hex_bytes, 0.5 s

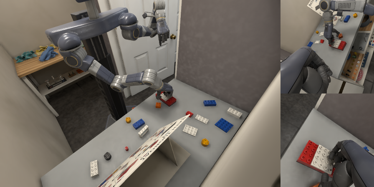R 74 609 609, -5 100 -2, 84 6 53, 22, tips 16 21 106, 16 74 108, 6 43 74, -10 41 66, -22 39 59. L 94 390 911, 0 100 0, -7 0 100, 0, tips 21 -44 80, 17 -48 125, 6 -43 75, -10 -41 66, -23 -38 59. Base. Camera 651, -9 67 73, 99 13 0

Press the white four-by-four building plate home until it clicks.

8FE89088F800800800C398008008008008008008008008008008008008008008008048047FE800800800FFF800800800800800800800800800800800800800800800800800800
